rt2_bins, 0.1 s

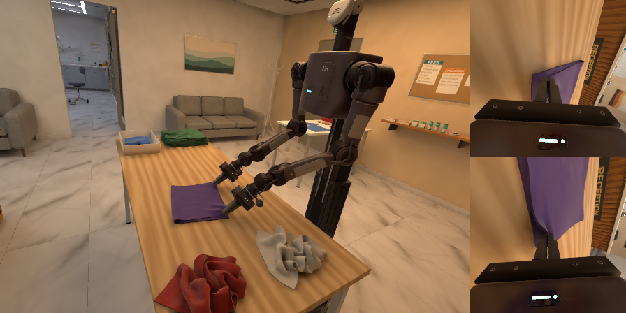R 525 -163 831, 74 -3 -67, 67 -3 74, 3. L 540 99 832, 74 -3 -67, 67 -2 74, 4. Base. Camera 829 886 1423, -33 -87 -36, -94 31 11

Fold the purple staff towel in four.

0 128 128 128 128 128 128 214 128 128 128 128 128 128 220 128 128 128
